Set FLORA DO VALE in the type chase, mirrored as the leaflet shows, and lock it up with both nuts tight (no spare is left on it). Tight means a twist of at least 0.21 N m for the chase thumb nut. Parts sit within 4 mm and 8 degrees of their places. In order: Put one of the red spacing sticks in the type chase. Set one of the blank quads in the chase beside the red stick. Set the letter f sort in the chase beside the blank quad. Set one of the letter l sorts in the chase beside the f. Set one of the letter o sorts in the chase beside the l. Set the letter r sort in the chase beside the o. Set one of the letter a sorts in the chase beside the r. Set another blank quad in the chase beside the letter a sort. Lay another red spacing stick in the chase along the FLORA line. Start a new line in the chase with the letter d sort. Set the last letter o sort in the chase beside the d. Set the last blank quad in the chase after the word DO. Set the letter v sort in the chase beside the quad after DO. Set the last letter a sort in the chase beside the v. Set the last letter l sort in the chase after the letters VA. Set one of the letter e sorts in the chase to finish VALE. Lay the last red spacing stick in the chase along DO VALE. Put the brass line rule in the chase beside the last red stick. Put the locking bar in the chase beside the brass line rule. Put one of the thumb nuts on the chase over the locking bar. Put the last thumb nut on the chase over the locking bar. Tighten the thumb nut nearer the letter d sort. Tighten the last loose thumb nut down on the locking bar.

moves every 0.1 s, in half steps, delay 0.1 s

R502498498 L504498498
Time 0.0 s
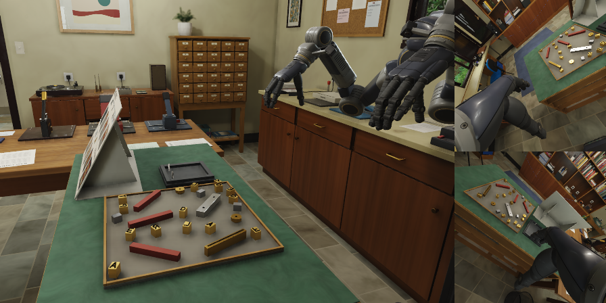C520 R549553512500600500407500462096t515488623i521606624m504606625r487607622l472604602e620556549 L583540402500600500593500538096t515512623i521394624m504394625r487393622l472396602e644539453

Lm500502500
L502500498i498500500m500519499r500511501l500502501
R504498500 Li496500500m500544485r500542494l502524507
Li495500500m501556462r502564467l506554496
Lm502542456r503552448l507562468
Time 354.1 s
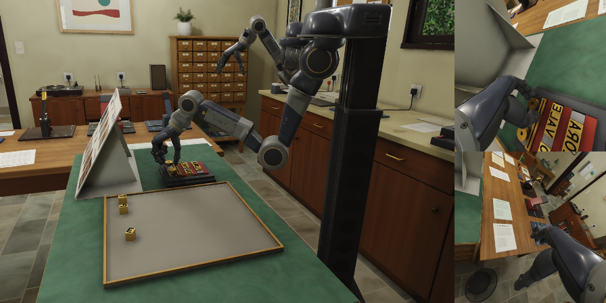C520 R506539636500600500405500530096t515488623i521606624m504606625r487607622l472604602e579543655 L451604512507600498595493471035t516478624i524428626m507428625r490460562l479460556e538587486

L502500498500416500500r500500502l500500503
L502498498500416500500r500500502
L500498498500416500500r500500502
L500500498500416500500r500500502
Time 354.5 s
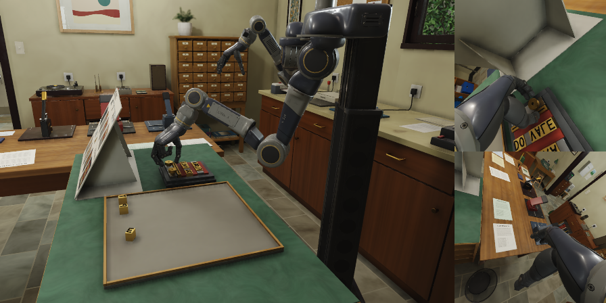C520 R506539636500600500405500530096t515488623i521606624m504606625r487607622l472604602e579543655 L451604512506600503594493534035t515478624i524428626m507428625r490460564l478461559e538586491

L502502498498422500500
L502500498498452500500
L500498498500482500500
hold
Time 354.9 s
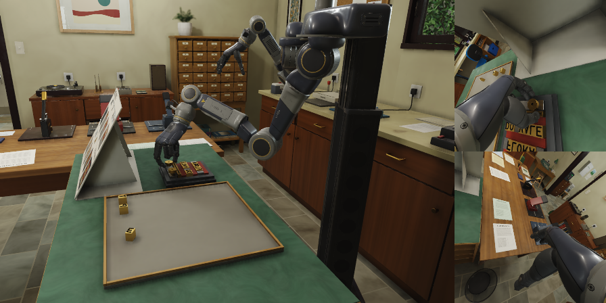C520 R506539636500600500405500530096t515488623i521606624m504606625r487607622l472604602e579543655 L451605513504600504569494572035t515478624i524428626m507428625r490460566l478461559e533583497

hold
Lt500496500i500505500m500505500
Lt500495500i500506500
Li500506500m500505500
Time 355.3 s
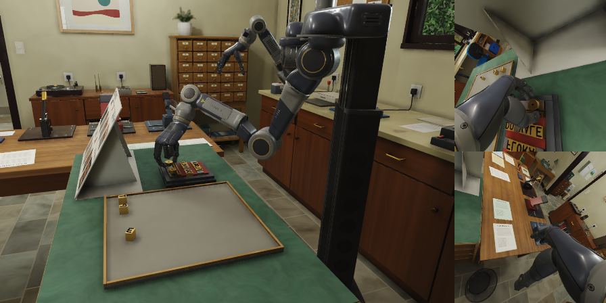C520 R506539636500600500405500530096t515488623i521606624m504606625r487607622l472604602e579543655 L451605512504600505569493572033t515478624i524429626m506429625r490460566l478461559e532583498

Lt500496500i500506500m500505500
Lt500496500i500506500m500505500
Lt500501500i500506500m500505500
Lt500497499i500503499m500502499
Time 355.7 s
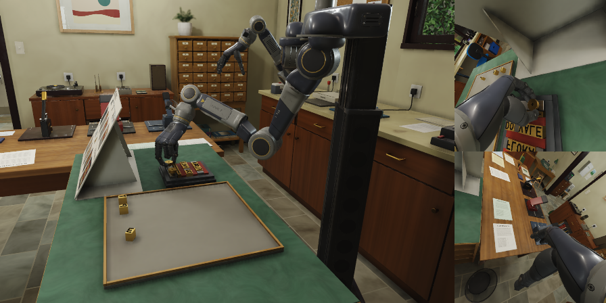C520 R506539636500600500405500530096t515488623i521606624m504606625r487607622l472604602e579543655 L451605512504600505569494572022t515474625i524437626m507436626r490460566l478461559e532583498

Lt501488497i499505498m499505498r500500498l501500499
Lt502479494i498508497m499508496r500500497l501500497
Lt502477493i498510497m499509496
L502498498500506500500i498511496m500510495r500500497
L502500498500538500500r500500497l501500498
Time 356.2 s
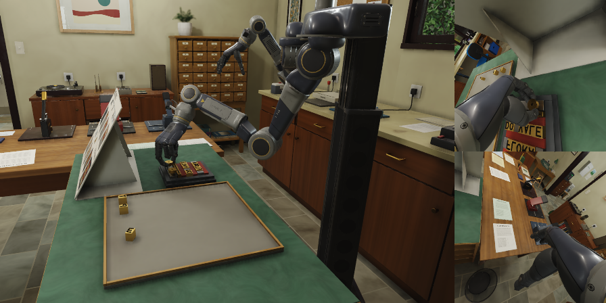C520 R506539636500600500405500530096t515488623i521606624m504606625r487607622l472604602e579543655 L451605513505600505569493572019t515472624i524438625m506437625r490460563l479461557e532583498

L502500498500570500500l501499498
L504500499502584500500m500510496r500500497l500499498
L504500499502586500500l500500498
L502500498500588500500r500499497l500500498
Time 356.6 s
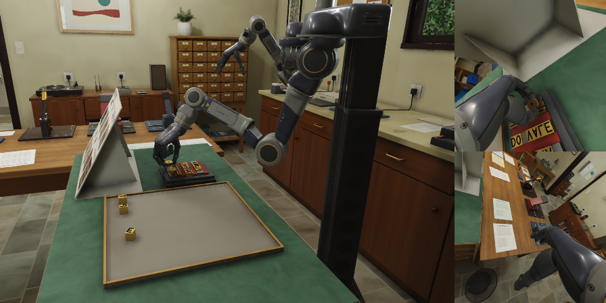C520 R506539636500600500405500530096t515488623i521606624m504606625r487607622l472604602e579543655 L451605513506600503593493536019t516471624i524438625m506437625r490460560l479460555e537586492

L502500498500588500500
L504498499502588500500
L504500499502588500500t500480493r500499498l500499499
L504500499500586500500
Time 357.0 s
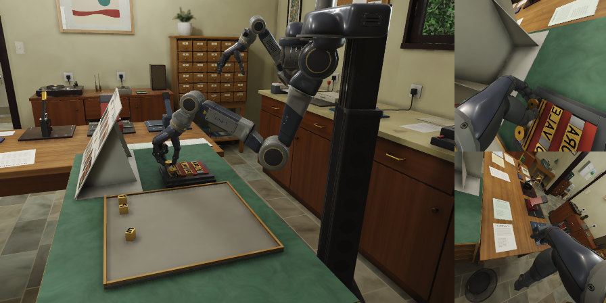C520 R506539636500600500405500530096t515488623i521606624m504606625r487607622l472604602e579543655 L451605513506600498593493463019t516471624i524438625m507437625r490459558l479460553e538587487

L504498499500586500500
L504500499502588500500t500480494r499498499l500499499
L503498497502582498500
L503498497500550498500
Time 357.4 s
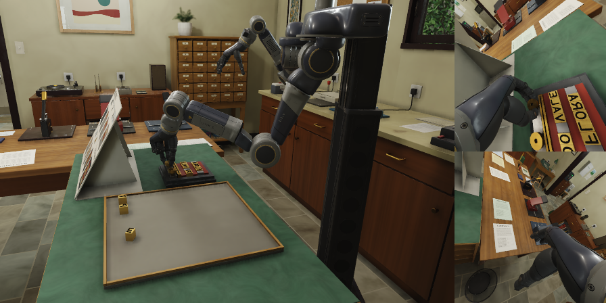C520 R506539636500600500405500530096t515488623i521606624m504606625r487607622l472604602e579543655 L451605513503600495551494414019t515471624i524438625m507437625r490458556l478459551e530584484

L503498497500518500500
hold
hold
L503498497500496500500t501485496i499508498m499508497
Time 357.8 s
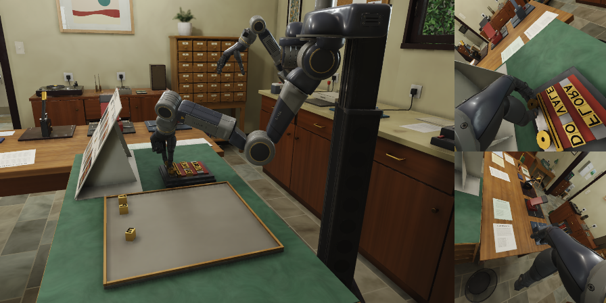C520 R506539636500600500405500530096t515488623i521606624m504606625r487607622l472604602e579543655 L451605513502600494537494407019t515471624i524438625m507436625r490457556l478458551e526582483

L502498498500494500500t500495499i500503499m500503499
L502498498500492500500t500501500i500499500m500499500
L503498497500486498500t500502500i500498500m500498500
L501498496500460498500t500503500i499497500m500497500
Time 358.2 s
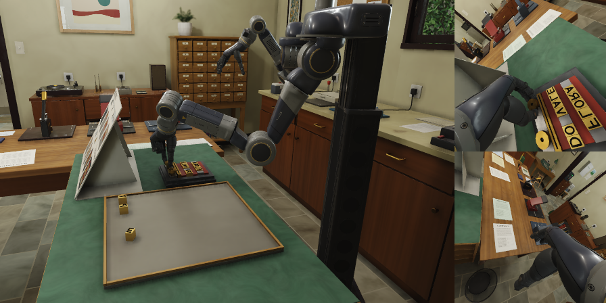C520 R506539636500600500405500530096t515488623i521606624m504606625r487607622l472604602e579543655 L451605513503600494542494409022t514473624i524436626m507435626r490457556l478458551e527582483

L500498498500430500500t500504500i499496500m500497500
L502498498500418502500t500505500i499492500m500494500r500502504l500502504
L500498498500416502500m500495500r500501504l500501503
L500498498500416500500t501502500i500496500m500497500r500502507l501502506
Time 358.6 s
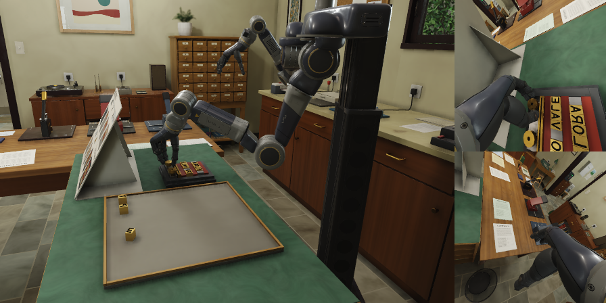C520 R506539636500600500405500530096t515488623i521606624m504606625r487607622l472604602e579543655 L451605513505600496581493442032t514477624i523430626m507429626r490458558l478459553e534586485

L500498498500416500500l501500503
L500500498500416500500i500501500r500500504l500500503
L502500498500416500500r500500502l500500502
L502500498500416500500r500500502
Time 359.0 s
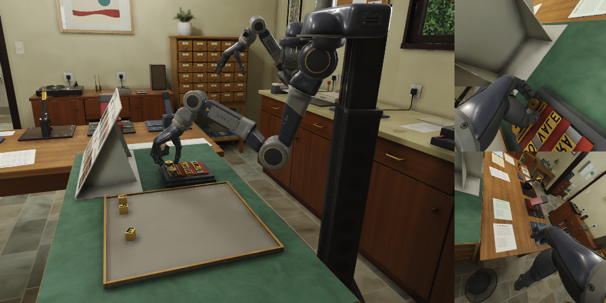C520 R506539636500600500405500530096t515488623i521606624m504606625r487607622l472604602e579543655 L451605513507600500600493502035t515478624i523428626m507428626r490459564l478460557e539587488

L500500498500416500500
L500500498500416500500r500500502l501500501
L502500498500420500500
L502498498500450500500
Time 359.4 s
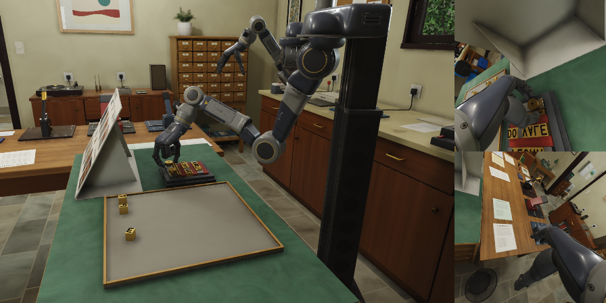C520 R506539636500600500405500530096t515488623i521606624m504606625r487607622l472604602e579543655 L451605513505600504579493561035t515478624i523428626m507428626r490459566l479460559e535585494

Ll500501501
hold
hold
L500500498500500500500t500496500i500506500m500506500
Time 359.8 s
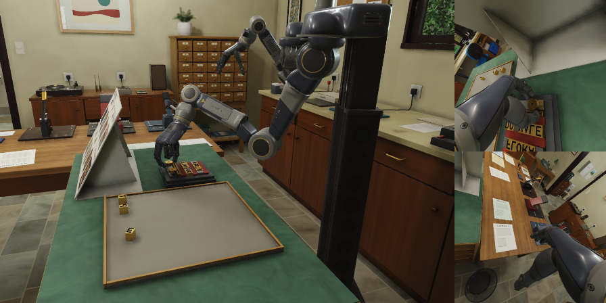C520 R506539636500600500405500530096t515488623i521606624m504606625r487607622l472604602e579543655 L451605513504600505569493572035t515478624i523428626m507428626r490459566l479461560e533583497

L500500498
Lt500496500i500506499m500506499
Lt500496500i500506499m500506499
Lt500496500i500505500m500506500
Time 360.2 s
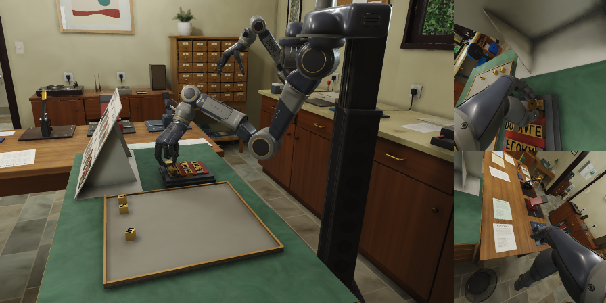C520 R506539636500600500405500530096t515488623i521606624m504606625r487607622l472604602e579543655 L451605513504600505569494572024t515474624i523435625m507434625r490459566l478461560e532583497

Lt500499500i500499500
Lt500494498i500502499m499502498r500500499l500500499
Lt501485496i499506498m499505497r500500497l501500497
hold
Lr500500497l501499497
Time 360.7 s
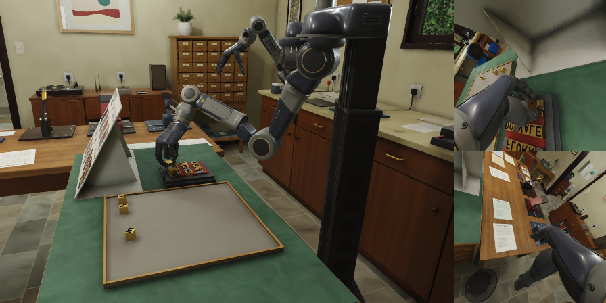C520 R506539636500600500405500530096t515488623i521606624m504606625r487607622l472604602e579543655 L451605513504600505569493572020t515472624i524436625m506437625r490460565l479461558e532583497

L500498498500520500500t501486497i499508498m500507498r500500497l501499497
L501500496500554500500t501486496
L501500496500578500500t501485496i499509498r500500497l500500498
L500500498500586500500t501483495i499509497m500507497r500500497l500500498
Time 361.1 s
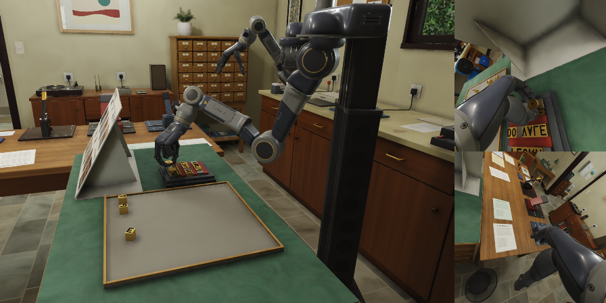C520 R506539636500600500405500530096t515488623i521606624m504606625r487607622l472604602e579543655 L451605513506600503586493551019t516472624i523436625m506438625r490460561l479460555e535584494

L502500498502588500500t501481494i499510497m500508497l500500498
L502500498502588500500t501479493i499511496m500509496r500499497l500499498
L502500498500586500500l500499498
L502500498500586500500
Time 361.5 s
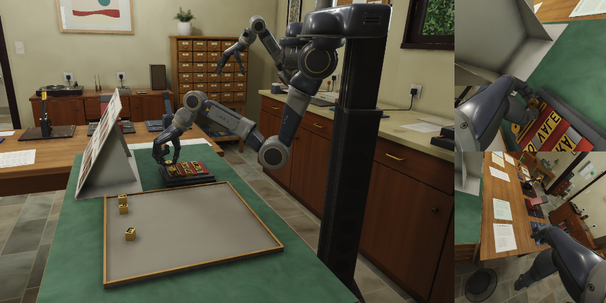C520 R506539636500600500405500530096t515488623i521606624m504606625r487607622l472604602e579543655 L451605512507600499599493487019t516471624i524437625m506438625r490459558l479460552e539587488

L502500498502588500500i498511497r500499499l500499499
L504498499502588500500
L504498499500586500500
L502500498500586500500t501481494r499499499e448476494
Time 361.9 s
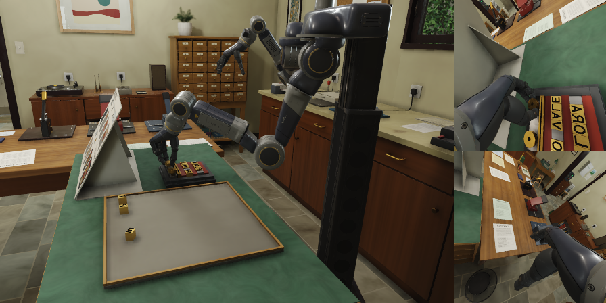C520 R506539636500600500405500530096t515488623i521606624m504606625r487607622l472604602e579543655 L451605513504600495570494429019t515471624i524436625m506437625r490458557l478459551e534586484

L502498498500568500500
L503498497500532500500
hold
hold
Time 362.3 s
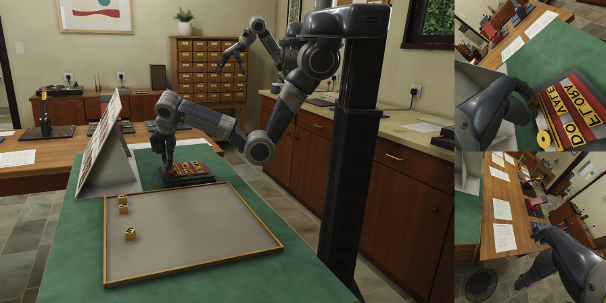C520 R506539636500600500405500530096t515488623i521606624m504606625r487607622l472604602e579543655 L451605513502600494538493408019t515471624i524436625m506437625r489458556l478459551e526582483

L503498497500496500500t501485495i498509497m500507497
L503498497500494500500t500495499i499503499m500502499
L502498498500494500500t500501500i500499500m500499500
L502498498500486500500t500502500i500498500m500498500
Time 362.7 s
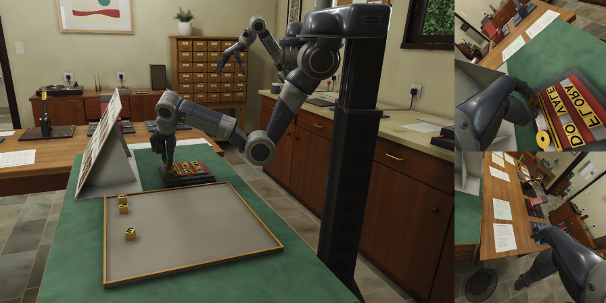C520 R506539636500600500405500530096t515488623i521606624m504606625r487607622l472604602e579543655 L451605513503600494540494408020t515471624i524435625m507436625r489458556l478459551e526582483

L503498497500458500500t500503500i500497500m500497500
L501498496500430500500t501504500i500496500m500497500
L500498498500418500500t500505500i500494500m500493500r500500503l500501501
L500498498500416500500t500504500m500495500r500501504l501502505
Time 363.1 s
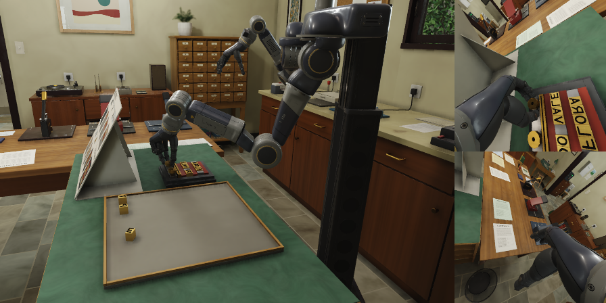C520 R506539636500600500405500530096t515488623i521606624m504606625r487607622l472604602e579543655 L451605512505600496571493430028t515475624i524432626m507432625r489458556l478459551e532585484

L500498498500416500500r500502507l500501504
L500498498500416500500r500501504l500501503
L502500498500416500500r500499503l500500502
L502500498500416500500r500500502
